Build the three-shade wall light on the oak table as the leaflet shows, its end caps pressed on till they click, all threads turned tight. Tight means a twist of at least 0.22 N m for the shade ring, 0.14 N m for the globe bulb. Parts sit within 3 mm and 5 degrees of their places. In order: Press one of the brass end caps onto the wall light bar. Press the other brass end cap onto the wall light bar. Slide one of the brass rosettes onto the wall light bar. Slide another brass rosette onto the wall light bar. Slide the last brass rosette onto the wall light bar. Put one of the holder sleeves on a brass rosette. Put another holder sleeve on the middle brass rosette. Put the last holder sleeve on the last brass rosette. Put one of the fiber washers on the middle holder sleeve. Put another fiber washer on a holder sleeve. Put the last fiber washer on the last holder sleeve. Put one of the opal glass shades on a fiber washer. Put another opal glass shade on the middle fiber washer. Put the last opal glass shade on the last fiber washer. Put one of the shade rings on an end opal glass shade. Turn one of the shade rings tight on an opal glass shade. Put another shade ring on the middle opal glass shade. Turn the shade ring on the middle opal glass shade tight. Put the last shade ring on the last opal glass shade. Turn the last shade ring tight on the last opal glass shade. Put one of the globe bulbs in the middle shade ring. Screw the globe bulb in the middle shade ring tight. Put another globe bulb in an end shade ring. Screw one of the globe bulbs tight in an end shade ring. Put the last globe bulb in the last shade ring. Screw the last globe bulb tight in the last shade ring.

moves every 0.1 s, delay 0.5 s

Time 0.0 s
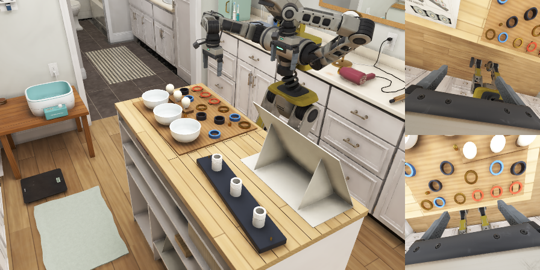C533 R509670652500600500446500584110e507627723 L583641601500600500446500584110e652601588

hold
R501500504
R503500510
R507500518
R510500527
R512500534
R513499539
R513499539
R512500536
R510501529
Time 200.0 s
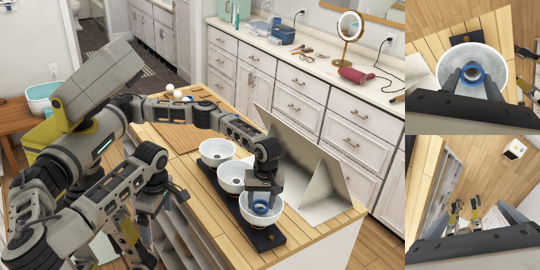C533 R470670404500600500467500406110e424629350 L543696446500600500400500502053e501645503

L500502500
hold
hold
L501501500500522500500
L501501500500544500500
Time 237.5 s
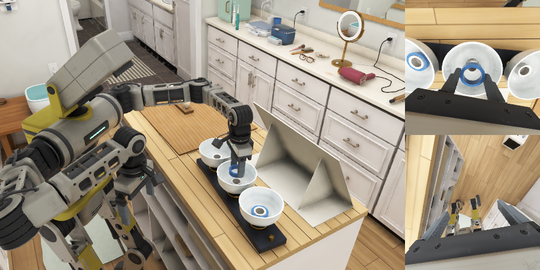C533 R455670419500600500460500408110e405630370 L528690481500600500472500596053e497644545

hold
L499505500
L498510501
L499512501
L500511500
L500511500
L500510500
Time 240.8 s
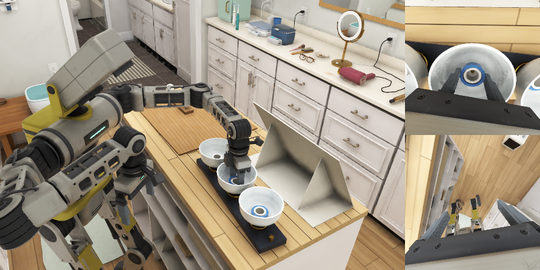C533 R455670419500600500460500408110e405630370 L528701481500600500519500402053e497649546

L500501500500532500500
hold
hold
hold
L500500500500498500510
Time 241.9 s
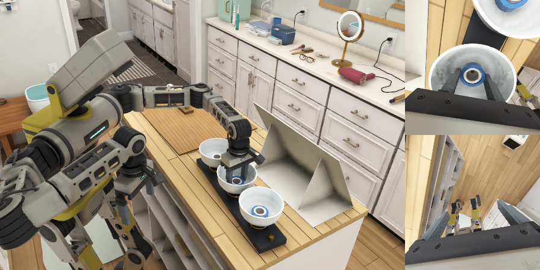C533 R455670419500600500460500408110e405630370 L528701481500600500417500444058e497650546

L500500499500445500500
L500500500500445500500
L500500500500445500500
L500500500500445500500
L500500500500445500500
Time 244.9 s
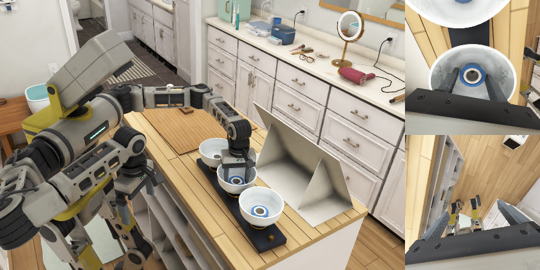C533 R455670419500600500460500408110e405630370 L528701481500600501401500487061e497650546

L500500500500556500500
L500500500500556500500
L500500500500555500500
L500500500500555500500
L500500500500556500500
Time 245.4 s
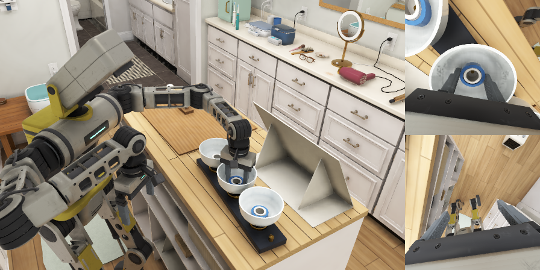C533 R455670419500600500460500408110e405630370 L528701481500600500417500556053e497650546

L500500500500556500500
L500500500500556500500e501495500
L500500500500556500500
L500501500500556500500
L500501500500556500500
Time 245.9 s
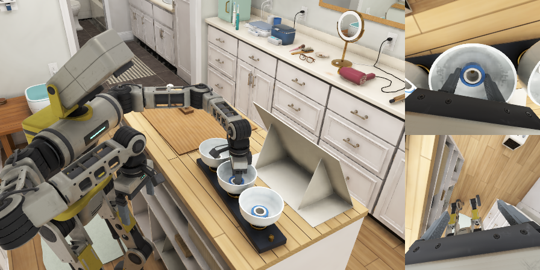C533 R455670419500600500460500408110e405630370 L528701481501600500506500600053e497650546

L500500500500556500500
L500501500500555500500
L500501500500555500500
L500501500500556500500
L500501500500556500500
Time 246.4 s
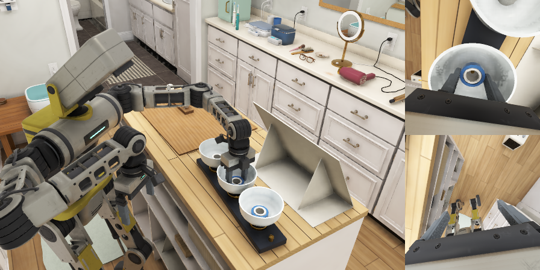C533 R455670419500600500460500408110e405630370 L528701481500600500590500544053e497649546

L500501500500556500500
L500501500500556500500
L500501500500556500500
L500501500500556500500
L500501500500556500500
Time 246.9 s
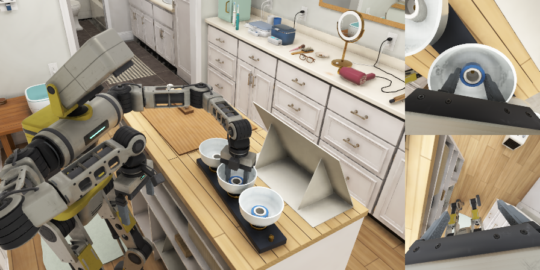C533 R455670419500600500460500408110e405630370 L528701481500600500583500445053e497650546

L500501500500556500500
L500501500500556500500
L500501500500552500500
L500501500500532500500
L500501500500511500500
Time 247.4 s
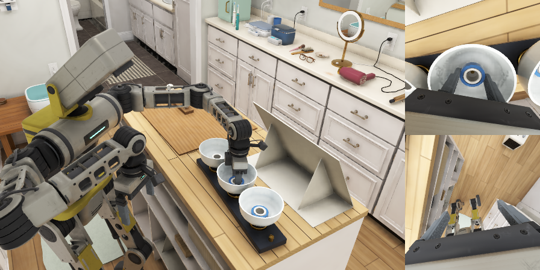C533 R455670419500600500460500408110e405630370 L528701481500600500493500400053e497650546

L500501500500502500500
hold
L500501500500500500510
L500501500500498500508
L500500500500492500500
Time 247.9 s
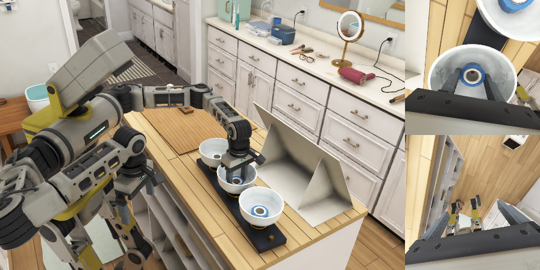C533 R455670419500600500460500408110e405630370 L528701481500600500418500443053e497650546

L500499500499474500500
L500499500499455500500
L500500500500447500500e501497499
L501500500500445500500
L501500499500445500500
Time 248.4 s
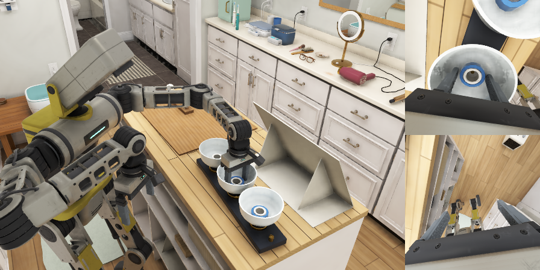C533 R455670419500600500460500408110e405630370 L528702481500600501417500444061e497650546

L500500500500445500500
L500500500500445500500
L500500500500445500500
L500500500500445500500
L500500500500445500500
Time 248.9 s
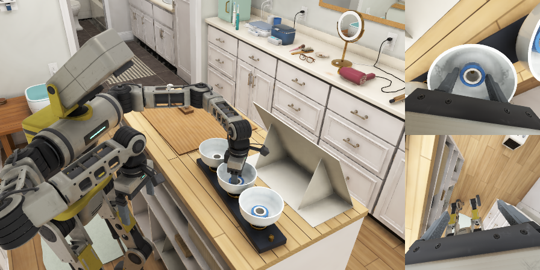C533 R455670419500600500460500408110e405630370 L528702481500600500480500402061e497649546

L500500500500445500500
L500500500500445500500
L500500500500445500500e500497501
L500500500500445500500
L500500500500445500500
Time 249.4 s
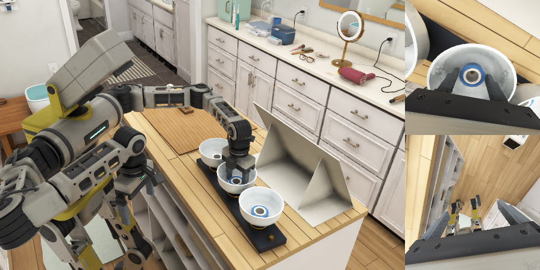C533 R455670419500600500460500408110e405630370 L528702481500600500574500433061e497650546

L500500500500445500500
L500500500500445500500
L500500500500445500500
L500500500500445500500
L500500500500445500500
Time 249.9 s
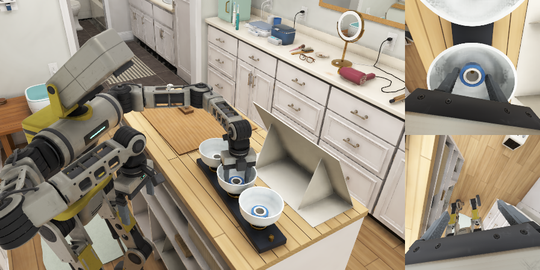C533 R455670419500600500460500408110e405630370 L528702481500600500596500529061e497649546

L500500500500445500500
L500500500500445500500
L500500500501445500500
L500500500501445500500
L500500500500445500500e500497501
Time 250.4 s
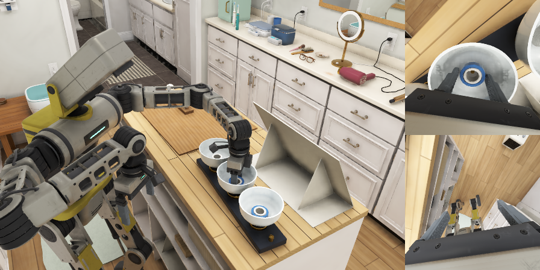C533 R455670419500600500460500408110e405630370 L528702481500600500524500597061e497650546

L499500500500445500500
L499499500500445500500
L500500500500448500481
L500500500500466500500
L500500500500489500500
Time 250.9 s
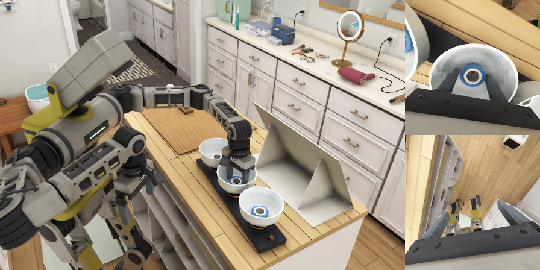C533 R455670419500600500460500408110e405630370 L528702481500600501429500570061e497651545

L500500500500519500500
L500500500500543500500
L500500500500554500500
L500500500500556500500
L500500500500556500500
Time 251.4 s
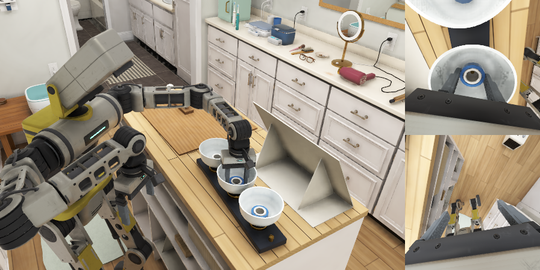C533 R455670419500600500460500408110e405630370 L528701481500600500401500487053e497650546

L501501500500556500500
L501501500500556500500
L501501500500555500500
L501501500500555500500
L501501500500556500500
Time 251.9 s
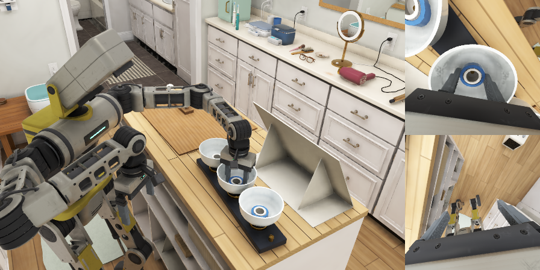C533 R455670419500600500460500408110e405630370 L528701481500600500417500555052e497650546

L501501500500556500500
L501501500500556500500
L501501500500556500500
L501501499500556500500
L501501499500555500500
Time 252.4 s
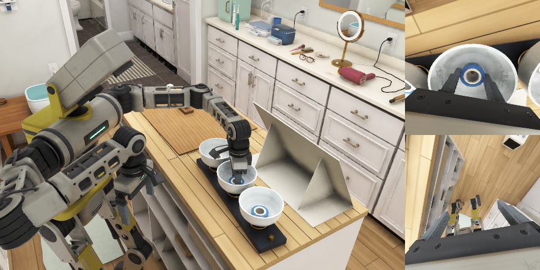C533 R455670420500600500460500408110e405630370 L528702481500600500506500600052e497650546

L501501499500555500500e500497500
L500501499500556500500
L500501499500556500500
L500501499500556500500
L500501499500556500500
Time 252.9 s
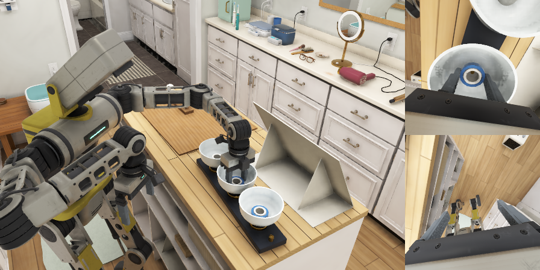C533 R455670420500600500460500408110e405630370 L528702481500600500590500544052e497650546

L500501499500556500500
L500501499500556500500
L500501499500556500500
L500501500500556500500
L500501500500556500500
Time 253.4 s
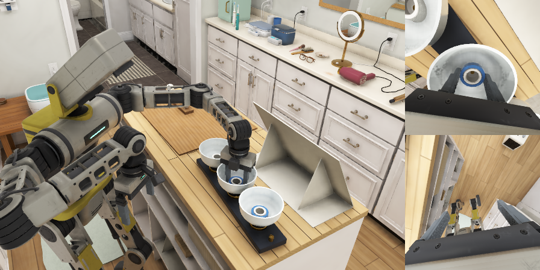C533 R455670420500600500460500408110e405630370 L528702481500600500583500445052e497650546

L500501500500556500500
L500501500500556500500
L500501500500552500500
L500501500500532500500
L500501500500511500500
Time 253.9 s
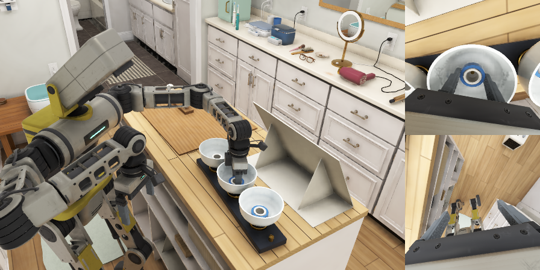C533 R455670419500600500460500408110e405630370 L528702481500600500494500400052e497650546

hold
hold
L500501500500498500510
L500501500500493500508
L500501500500476500500
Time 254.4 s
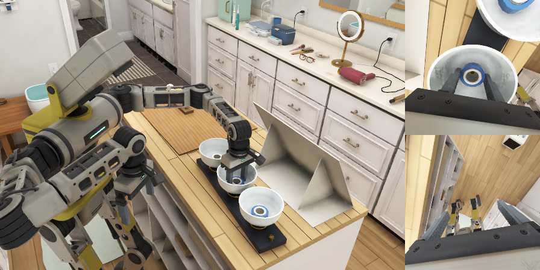C533 R455670419500600500460500408110e405630370 L528702481500600500418500443052e497650546

L500499500500458500500
L500499500500449500500e500497501
L500500500500448500500
L500500500500448500500
L500499500499448500500
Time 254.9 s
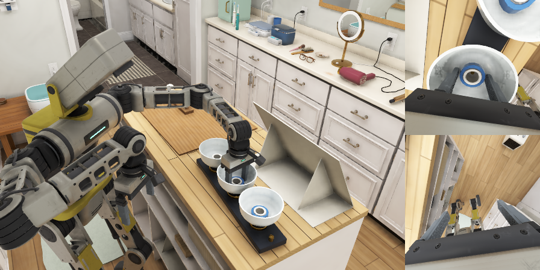C533 R455670419500600500460500408110e405630370 L528702481500600500422500437060e497650546

L500500500499448500500
L500500500500448500500
L501500500500448500500
L500500500500448500500
L500500500500448500500
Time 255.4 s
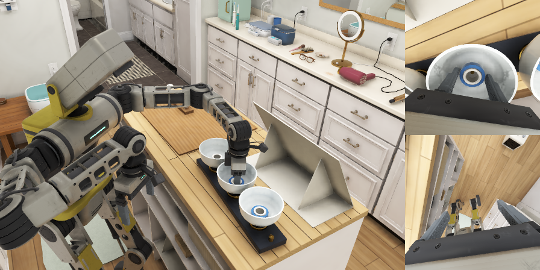C533 R455670419500600500460500408110e405630370 L528702481500600500505500400060e497650546

L500500500500448500500
L500500500500448500500e500497501
L500500500500448500500
L500500500500448500500
L500500500500448500500
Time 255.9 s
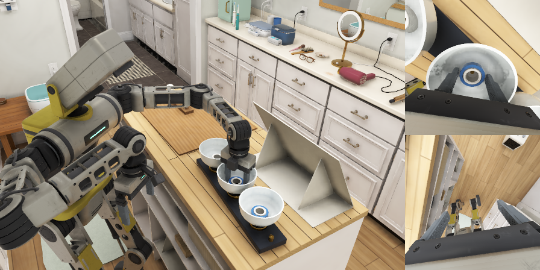C533 R455670419500600500460500408110e405630370 L528702481500600500586500449060e497650546

L500500500500448500500
L500500500500448500500
L500500500500448500500
L500500500500448500500
L500500500500448500500
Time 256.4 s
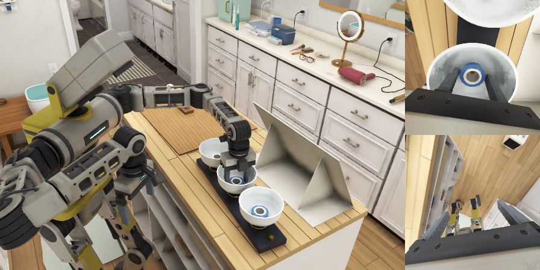C533 R455670419500600500460500408110e405630370 L528702481500600500591500542060e497650546

L500500500500448500500
L500500500500448500500
L500500500500451500482
L500500500500468500500
L500500500500490500500
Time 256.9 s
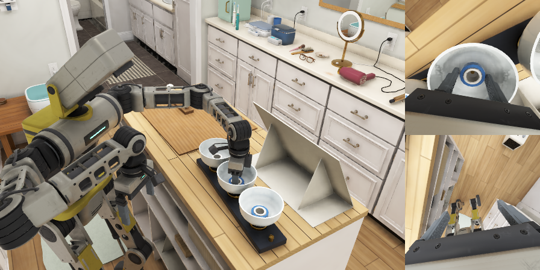C533 R455670419500600500460500408110e405630370 L528702481500600500515500599060e497650546

L500500500500518500500
L500500500500541500500
L500500500500552500500e500496501
L500500500500553500500
L500500500500553500500
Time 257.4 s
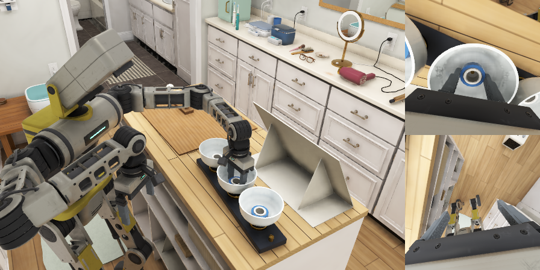C533 R455670419500600500460500408110e405630370 L528702481500600500442500582052e497651546

L500500500500553500500
L500500500500553500500
L500500500500554500500
L500500500500554500500
L500500500500553500500
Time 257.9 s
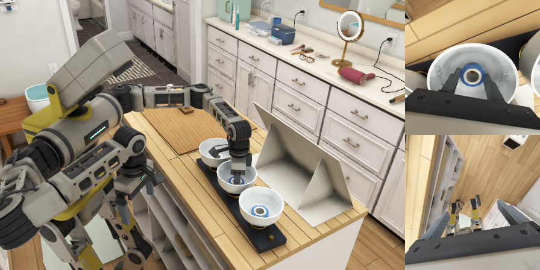C533 R455670419500600500460500408110e405630370 L528702481500600500518500598052e497650546

L500500500500553500500
L500500500500553500500
L500500500500553500500
L500500500500553500500
L500500500500553500500
